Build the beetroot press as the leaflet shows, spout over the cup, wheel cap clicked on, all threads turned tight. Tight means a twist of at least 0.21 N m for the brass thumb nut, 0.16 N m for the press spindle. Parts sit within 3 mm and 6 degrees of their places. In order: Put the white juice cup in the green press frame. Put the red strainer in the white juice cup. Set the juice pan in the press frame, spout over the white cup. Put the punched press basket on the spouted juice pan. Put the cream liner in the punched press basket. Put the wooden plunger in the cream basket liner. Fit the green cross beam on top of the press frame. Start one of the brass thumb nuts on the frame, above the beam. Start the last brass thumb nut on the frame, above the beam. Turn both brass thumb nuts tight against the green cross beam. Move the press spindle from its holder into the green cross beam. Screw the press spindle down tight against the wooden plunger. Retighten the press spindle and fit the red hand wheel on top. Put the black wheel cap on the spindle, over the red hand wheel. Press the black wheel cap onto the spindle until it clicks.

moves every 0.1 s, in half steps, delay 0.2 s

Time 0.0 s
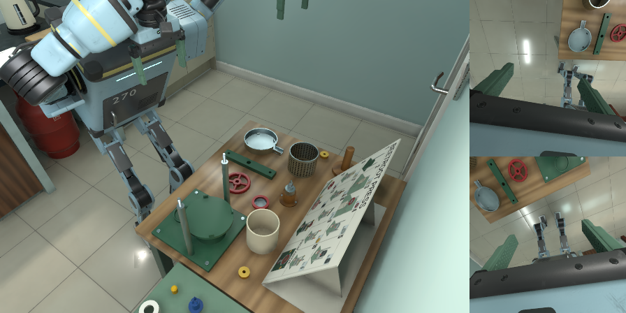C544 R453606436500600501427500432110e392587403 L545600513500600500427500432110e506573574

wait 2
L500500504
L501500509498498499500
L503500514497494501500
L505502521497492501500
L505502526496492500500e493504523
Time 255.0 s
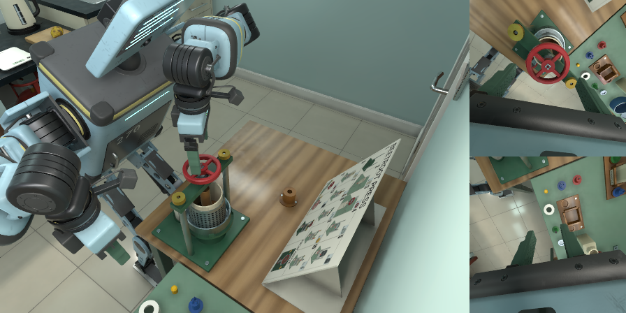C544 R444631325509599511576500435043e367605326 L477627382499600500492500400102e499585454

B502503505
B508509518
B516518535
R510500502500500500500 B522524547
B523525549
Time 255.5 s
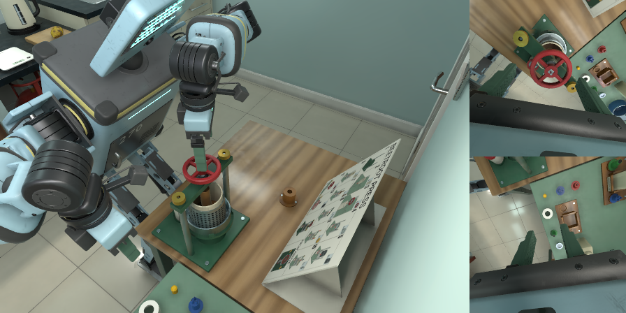C544 R455631328510599511579499439043e379605325 L486627387499600500497500400102e505585461

B519521541
R492500499 B511512525
hold
hold
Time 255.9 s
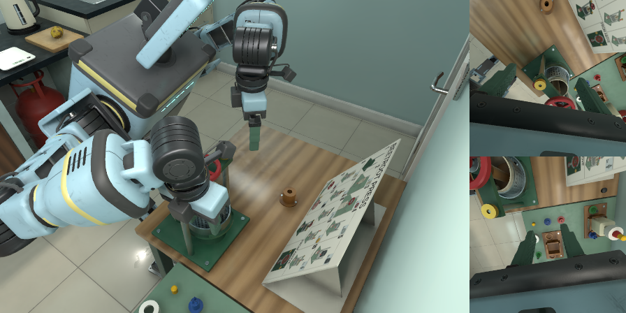C544 R486631340507599512586500450043e409605327 L509627402498600499510500401102e517585477

hold
hold
hold
hold
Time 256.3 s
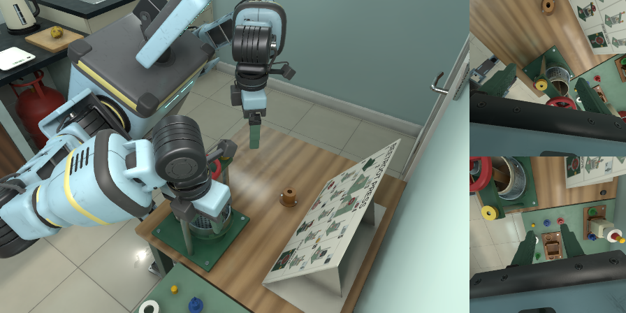C544 R484631339508599512586499449043e408605327 L507627401499600500509500400102e516585476

hold
R514518492503508499493 L509502514
R534538485505518498500 L524504533
R552560475508526495500 L541506554
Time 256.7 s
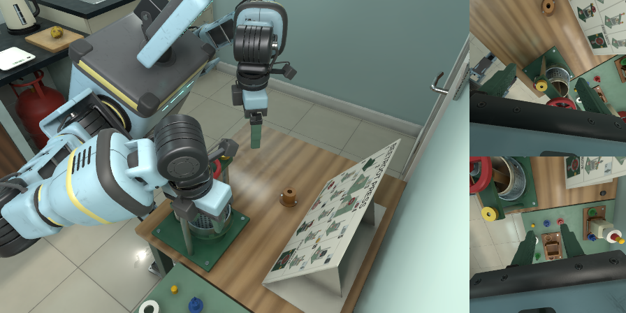C544 R486633338509599513584500445036e408606326 L509627403499600500509500400102e517585478

R566576468510532491500 L548506570
R571584465510536491500 L550506577e539500577
R571584465508538490500 L546504576e531498576
R572584463509538488500 L537502559
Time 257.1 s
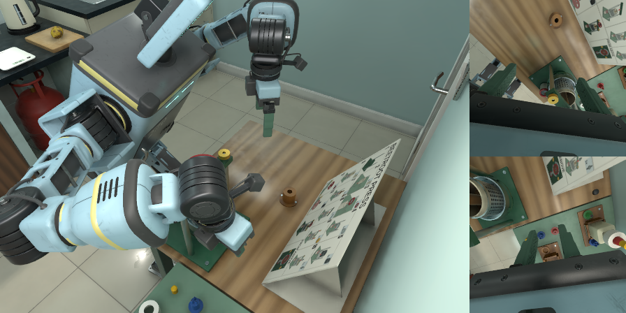C544 R499648332517597517570500429036e413611325 L518629416499600499510500400102e526585492

R573584462507538488500 L524500537
R573584460507538488500 L512500518
R570580463507534488500e539524504
R564574467504528491500
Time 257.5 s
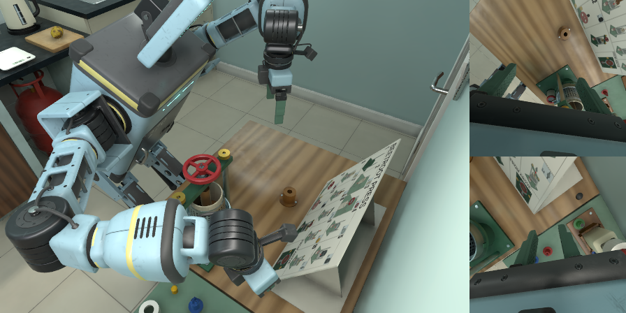C544 R516669323531594516544500410036e421617325 L524629426498600500510500400102e530586502

R558566471501520492500
R551560474500512494500
R545554477
R542552480
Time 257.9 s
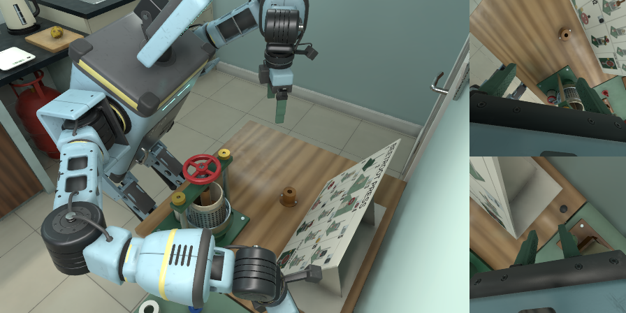C544 R528683317537592513533500405036e431623327 L524629425499600500510500400102e530586502

R541550482500502500500
R536544484
R528534487
R516518491
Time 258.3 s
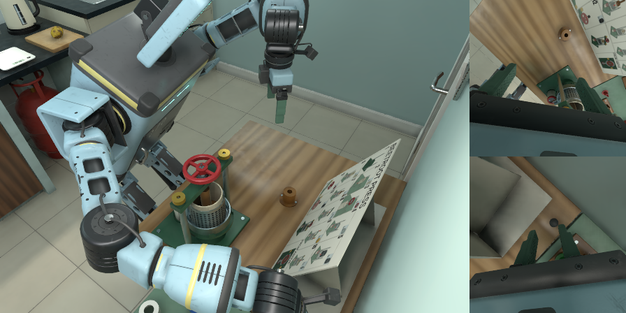C544 R536693313537592513532500405036e443630332 L524629425499600500510500400102e530586501

hold
R500500500
hold
R500504500
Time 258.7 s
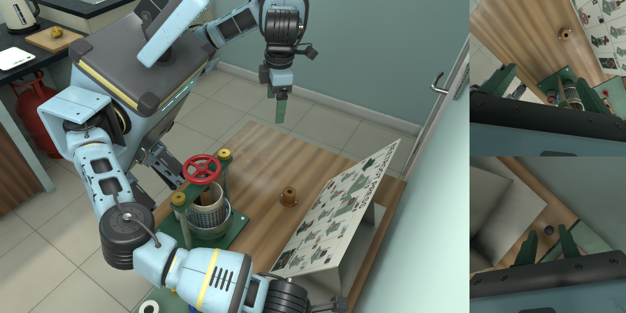C544 R538695312537592512532500405036e446631334 L524629425499600500510500400102e530586501

R498522499
R496542499
R498542499
R500532500
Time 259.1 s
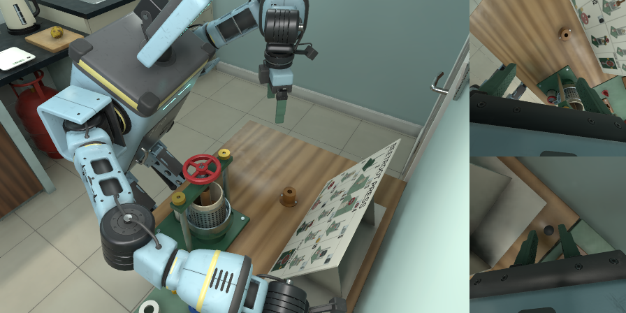C544 R537701312537592512532500405036e446634334 L524629425498600500510500400102e530586501

R499516502
R499506502
hold
hold
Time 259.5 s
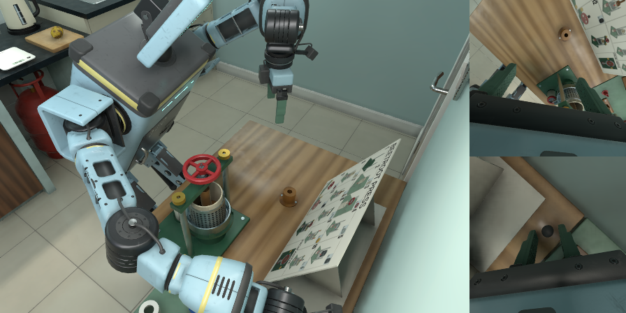C544 R537704312537592512532500405036e447636334 L524629425498600500510500400102e530586501

R500502500
hold
R500502500
hold
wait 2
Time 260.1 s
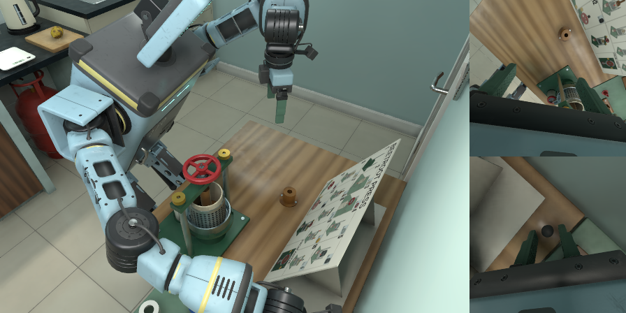C544 R537705312537592512532500405036e447636334 L524629425498600500510500400102e530586501

R500500500500500500464
hold
hold
hold
hold
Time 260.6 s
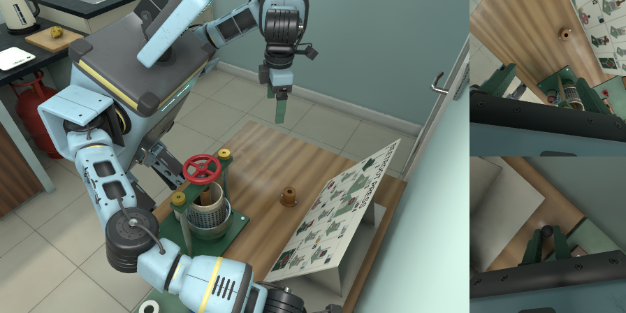C544 R537705312537592512532500405019e447636334 L524629425498600500510500400102e530586501

hold
R500484500
R500458500
R491430507500492500500
R476408519500480500500
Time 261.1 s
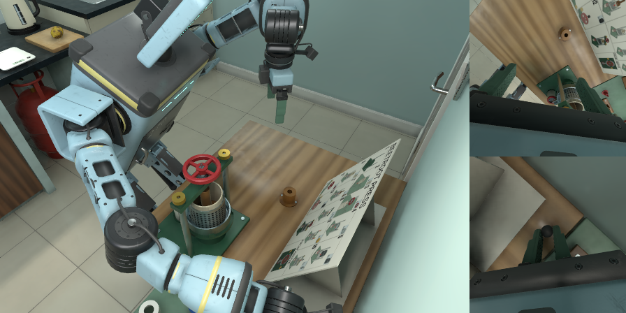C544 R537699312537592512533500405019e446634334 L524629425498600500510500400102e530586501

R457398533500466500500
R443396547500454500500
R435398557502444501500e447454482
R431402563501438503500
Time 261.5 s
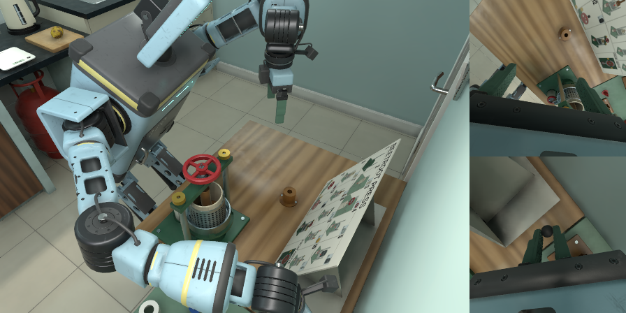C544 R529679319534592520553499415019e436624329 L524629425498600500510500400102e530586501

R427406568501436503500
R426410570502438501500
R424414574502448501500
R425418578502460501500
